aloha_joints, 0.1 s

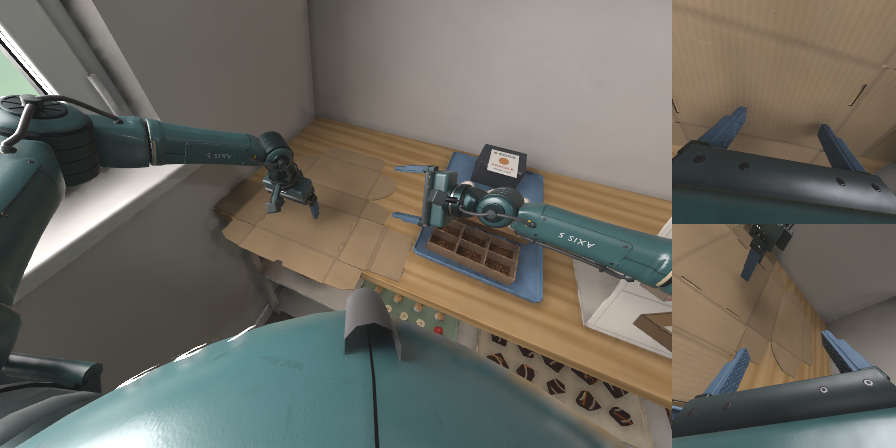R joints 61 52 -82 100 -96 13 -83, 551 -99 954, 55 73 -41, 53 7 84, 100. L joints 89 31 -115 82 -94 55 -145, 558 160 866, 20 -7 -98, 32 95 0, 100. Torso joints 430. Base. Head 6 50. Camera 106 8 1353, 64 7 -77, 10 -99 0
[1.561, 0.535, -2.001, 1.423, -1.648, 0.957, -2.524, 0.91, 1.059, 0.904, -1.433, 1.753, -1.682, 0.224, -1.448, 0.91, 0.430, 0.000, 0.000, 0.000, 0.103, 0.874]

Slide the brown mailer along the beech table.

[1.510, 0.435, -1.967, 1.222, -1.588, 0.962, -2.632, 0.91, 1.059, 0.904, -1.432, 1.754, -1.687, 0.224, -1.444, 0.91, 0.430, 0.000, 0.000, 0.000, 0.104, 0.874]
